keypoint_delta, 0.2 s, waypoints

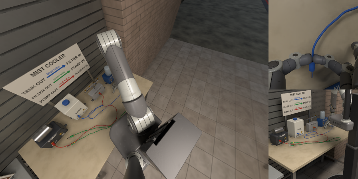R -153 874 577, 0 100 1, -95 0 -30, 0, tips 0 -14 158, 30 99 175, 0 8 160, -30 95 176. Base. Camera 917, 0 85 53, 100 0 0

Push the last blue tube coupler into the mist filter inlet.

R494498516498500509496500494t500507496i500499500m500488493r500501500 B500500500
